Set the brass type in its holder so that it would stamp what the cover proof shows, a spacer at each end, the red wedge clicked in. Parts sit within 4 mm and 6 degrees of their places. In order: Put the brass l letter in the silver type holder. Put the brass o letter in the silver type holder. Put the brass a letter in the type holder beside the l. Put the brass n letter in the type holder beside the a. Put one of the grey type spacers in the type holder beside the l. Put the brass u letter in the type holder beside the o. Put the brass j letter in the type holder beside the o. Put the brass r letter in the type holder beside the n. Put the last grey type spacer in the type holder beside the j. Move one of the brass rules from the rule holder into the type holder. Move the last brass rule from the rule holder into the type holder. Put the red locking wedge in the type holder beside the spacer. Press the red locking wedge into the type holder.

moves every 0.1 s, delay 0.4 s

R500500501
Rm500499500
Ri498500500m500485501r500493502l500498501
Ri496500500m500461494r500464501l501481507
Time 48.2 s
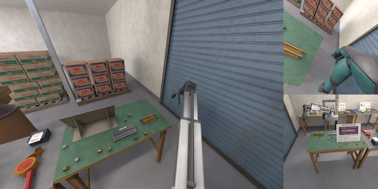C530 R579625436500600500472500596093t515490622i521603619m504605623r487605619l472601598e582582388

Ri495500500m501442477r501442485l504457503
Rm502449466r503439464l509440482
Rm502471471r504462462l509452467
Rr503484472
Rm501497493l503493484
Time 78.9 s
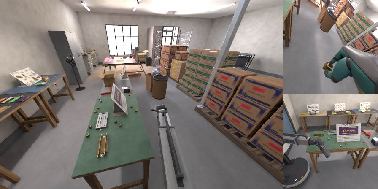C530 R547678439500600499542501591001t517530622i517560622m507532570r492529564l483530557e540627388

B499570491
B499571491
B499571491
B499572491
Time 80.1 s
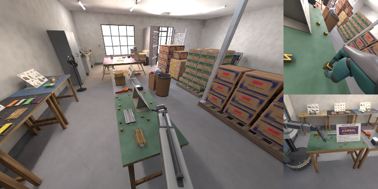C530 R550680437500600499542501591001t517530622i517560622m507532570r492529564l483530557e543629387

B500563492
B499561493
B499559493
B499555493
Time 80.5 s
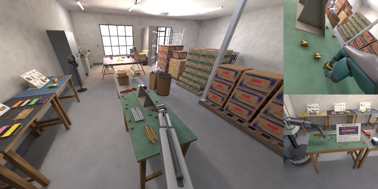C531 R546682435500600499542500591001t517530622i517560622m507532570r492529564l483530557e540631385

B499552493
B500549493
Rt501518493 B500545494
B499541495
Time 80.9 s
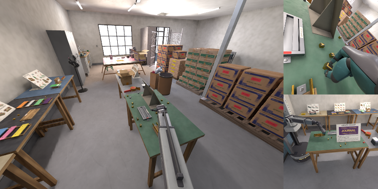C531 R547684433500600499543500590001t517530622i517560622m507532570r492529564l483530557e539633382

B499537495
B500533496
B500529497
B500524497
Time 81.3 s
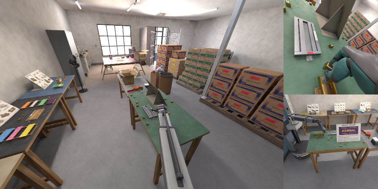C530 R548680435500600499541500591001t516530622i517560622m507532570r492529564l483530557e541629384

B500519497
B499515498
B499511499
B500506499
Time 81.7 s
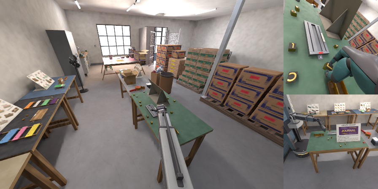C530 R549679436500600499542500591001t516530622i517560622m507532570r492529564l483530557e541627385

hold
hold
hold
hold
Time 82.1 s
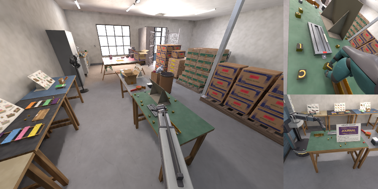C530 R550682437500600499542500591001t516530622i517560622m507532570r492529564l483530557e541630386

hold
B502503498
B507508493
B513513487
B518519482
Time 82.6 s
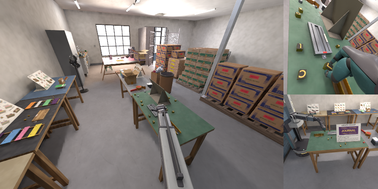C530 R550682438500600499542501591001t516530622i517560622m507532570r492529564l483530557e541630386

B523525477
B528530472
B532534467
B536538463
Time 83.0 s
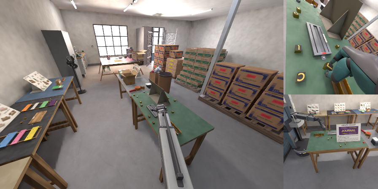C530 R554673443500600499541501591001t516530622i517560622m507532570r492529564l483530557e544622391

B540542460
B543546457
B545548455
B547549453
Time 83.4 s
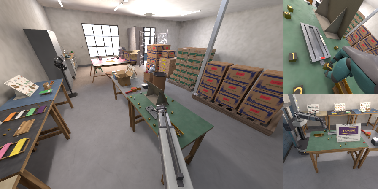C531 R548681438500600499544501590001t516530622i517560622m507532570r492529564l483530557e538630385

B549550451
B549550451
B549550452
B548549453
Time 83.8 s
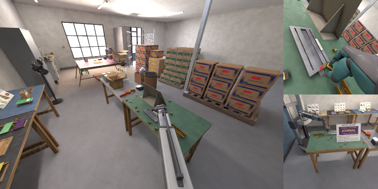C530 R549680439500600499544501590001t516530622i517560622m507532570r492529564l483530557e539629387

B546548454
B543546456
B540542460
B537539463
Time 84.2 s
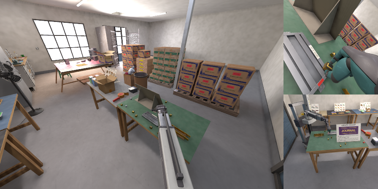C530 R547677436500600499544501590001t516530622i517560622m507532570r492529564l483530557e536626384

B533535467
B529530471
B524526476
B518521481
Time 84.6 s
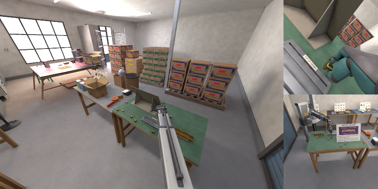C531 R553681436500600499543501590001t516530622i517560622m507532570r492529564l483530557e543629384

B513514486
Rt503519493 B508508492
hold
hold
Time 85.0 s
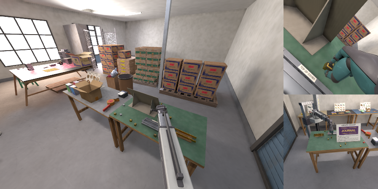C530 R552677437500600499542501591001t516530622i517560622m507532570r492529564l483530557e543625384

hold
hold
R494500500500493500500
R488499498500485501500
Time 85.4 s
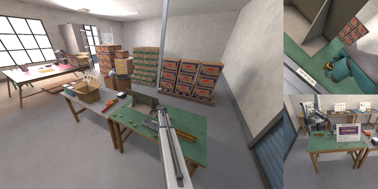C530 R551680436500600499543501590001t516531622i517560622m507532570r492529564l483530557e541629384

R482498497501478502500
R477498496501471502500
R474498495500467503500
R474499495500466503500
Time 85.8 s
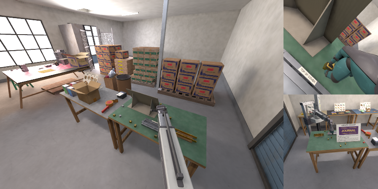C530 R549680436500600499536501593001t516531622i517560622m507532570r492529564l483530557e541629384

R474499496500466503500
R473500496499466503500
R473500496498466504500
R473500496498466504500
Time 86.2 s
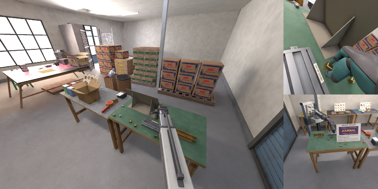C530 R538680434497600499493501600001t516530622i517560622m507532570r492529564l483530557e543629382

R473500497498467503500
R474502497498469502500
R481507497498477502500
R489510498498485502500
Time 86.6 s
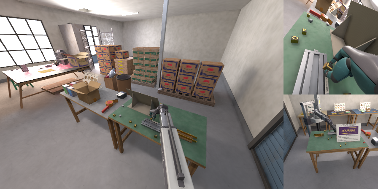C530 R526680432495600496445501583001t516530622i517560622m507532570r492529564l483530557e545629387

R495507500499492501500
hold
hold
hold
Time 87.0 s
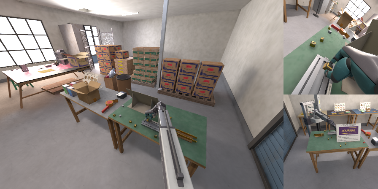C530 R517682430495600492417500556001t516530622i517560622m507532570r492529564l483530557e543630396

hold
R500500500
R499502501500499500500
R498504502500498501500
R498505502500498501500
R500504501
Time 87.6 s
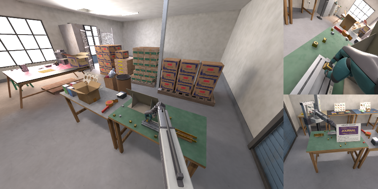C530 R516683430495599491414500552001t516531622i517560622m507532570r492529564l483530557e543632398

R500504500
R500505500
R500505501
R500505501
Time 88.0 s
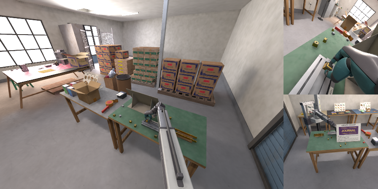C530 R515685431494599491413499550001t516530622i517560622m507532570r492529564l483530557e542633399

R501505501
R501504501
R501502502501500499500
R500502500503500498500
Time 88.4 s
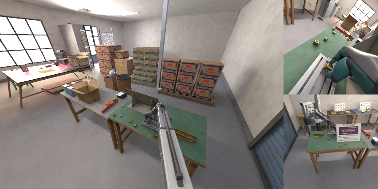C530 R515687431494599491413499550001t516531622i517560622m507532570r492529564l483530557e542635400

R499503498505500497500
R499504498506500496500
R499504498505499497500
R499502499
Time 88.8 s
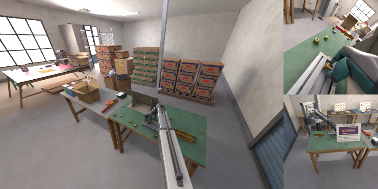C530 R516688431495600492413499550001t516530622i517560622m507532570r492529564l483530557e542637400

hold
hold
Rt501514496i501491498
Rt500504499i500497500r500500499l500501500
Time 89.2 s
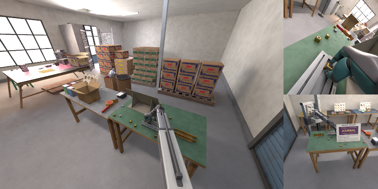C530 R516690430500600500413500549001t516531622i516560622m507532570r492529564l483530557e540637396

Rt500499500i500501500r500500501l500501500
Rr499500500l500499500
Ri500501500r499500500l500499500
Rt501500499i500501500r500500499
Rt501497499i500503500
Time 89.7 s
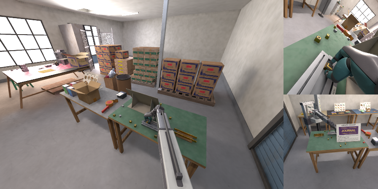C530 R515690430500600500413500549002t516529623i516560622m507532570r492529564l483531556e540637395

Rt500495500i499507501m500500503r500500503l500501504
Rt499497500i499505501m499502511l500500505
Rt499500500m500501508r499502509l500501510
Ri500501500m500500508l500501505
R501500500m500501506r500501505l500501503
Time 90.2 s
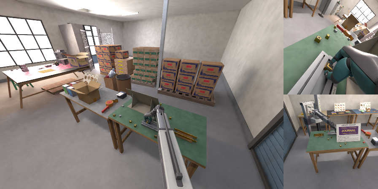C530 R515690430500600500413500549005t516528622i516563622m507532570r492529565l482530556e540637395

R501497499500501500500r500501503l501500505
R500487499500502500500r500501504l500501506
R496478499500505500500t500499500i500502500m499502504l500501502
R486479496500516500500t500495500i500506500l500501502
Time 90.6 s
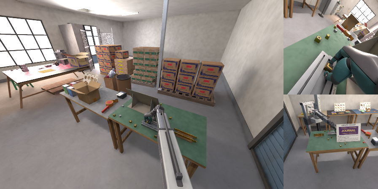C530 R515690430500600500413500549010t515525622i515568623m507533579r491530573l482531564e540637395

R477485492500527500500l500501502
R472492490500532500500m500501501
R471498490500534500500
R471500490500534500500
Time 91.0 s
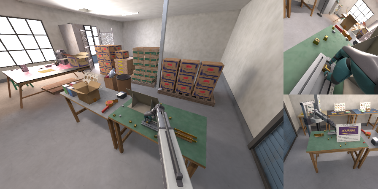C530 R515685430500600500415500552011t515526622i515569623m506535584r491531578l482532569e539633394

R471500490501534500500
R471500490501534500500
R470501490500534500500
R471503491500533499500
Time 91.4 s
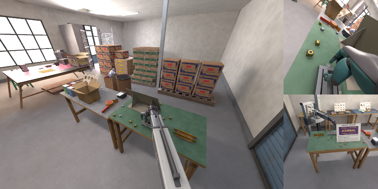C530 R504681426500600499447500585019t515521622i515574623m506536587r491531578l482532570e524629380

R474506492500530499500
R482513494500521500500
R491518497500511500500
R497512499500505499500
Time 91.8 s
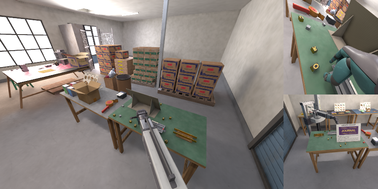C530 R491681422499600500495500600019t515521622i515574623m506536587r491531578l482532570e503629370

hold
R500501501
hold
hold
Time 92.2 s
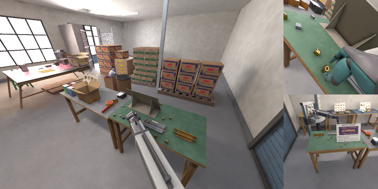C530 R483685419499600500528500596019t515521622i515574623m506536587r491531578l482532570e489633368

hold
R501499501
hold
R501500501
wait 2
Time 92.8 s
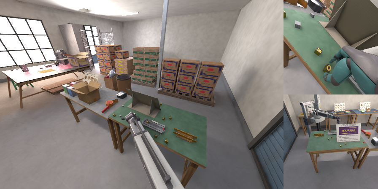C530 R483687419500600500529500596019t515521622i515574623m506536587r491531578l482532570e488634368

hold
R505506502
R509511503500501500500
R507514503
R502514502
R500509501
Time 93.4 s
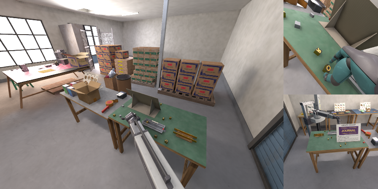C530 R483686419500600500529500596019t515521622i515574623m506536587r491531578l482532570e488634368

hold
R501500500
hold
hold
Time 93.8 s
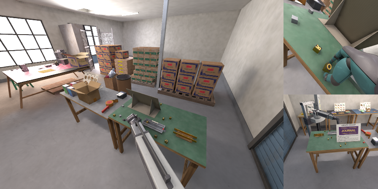C530 R485692420500600500530500595019t515521622i515574623m506536587r491531578l482532570e490639369

Rt500501500i500497500
Rt500505500i500490499
Ri500490499
Rt499505500
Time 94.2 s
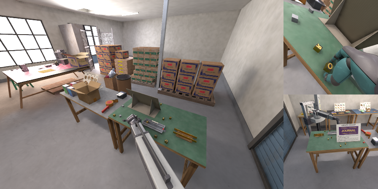C530 R485693420500600500530500595019t515521622i515574623m506536587r491531578l482532570e490639369

Rt499504500
Rt500504500i500503500
Ri500499500m500500499r500500499
Rt501508498i501492499m500499496r500499496l501499498
Rt501513495i502485497m500498496l501499496
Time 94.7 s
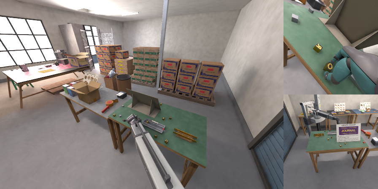C530 R485693420500600500530500595010t515526622i515565623m506536587r491531578l482532570e490639369

R501491501m501498496r500499496l502499496
R502479501t501516495i502484496m501498496r500499496l502500496
R515471499499502501500m500498496r500499496l502500496
R532470498498505501500m500499496r500499496l501499496
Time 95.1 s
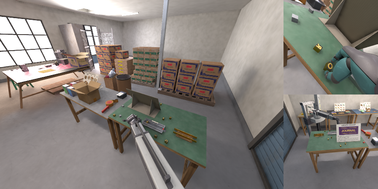C530 R485693420500600500530500595008t515528622i515565623m506536586r491531578l482532570e490639369

R547479497497506501500t502516495m500499496r500499496l500499496
R556491497497507501500m500499496r500499496l500499496
R561499496497508501500m500499496r500499496
R562500496496509501500m500499496r500499496l500500498
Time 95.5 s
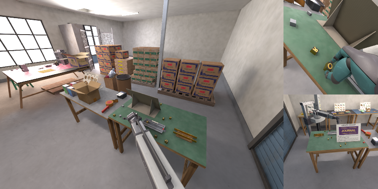C530 R488685419500600500531500595005t515529621i515564622m507534581r492530573l484531564e492633369

R561500496496509501500m500499496r500500496
R558501497497508501500
R546505497498506500500m500500497r500500497l501501499
R531510498499504500500
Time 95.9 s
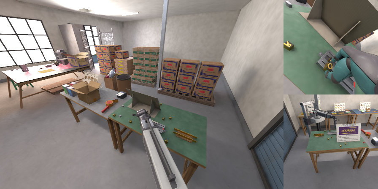C530 R511679417497600496541505591004t515529622i515564622m507532576r492529569l483530559e510627368

R516509500499502499500
R505504501499501499500
Rm500501499r500501498l500500501
hold
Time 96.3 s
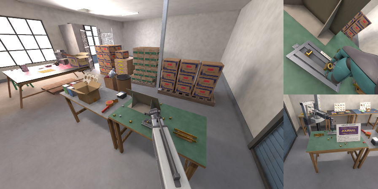C530 R535680415494599492551510586004t515529622i515564622m507532572r492528566l483530557e528627368

hold
R502501501
R503503501
R504504500501501500500
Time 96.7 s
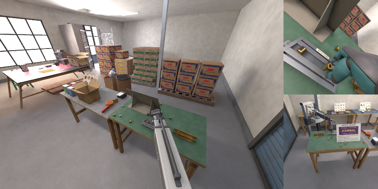C530 R539683415494599491553511584004t515529622i515564622m507533570r492529565l483531556e531629369

R504503500
R503503501
R501504501
R500504501
R500504501
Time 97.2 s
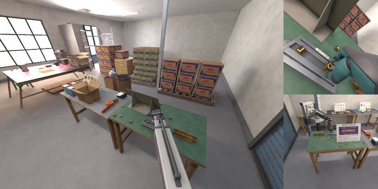C530 R540684415495599492553510584004t515529622i515564622m507533570r492529564l483531556e531630369

R500505501
R500506501
R501505501
R501503502
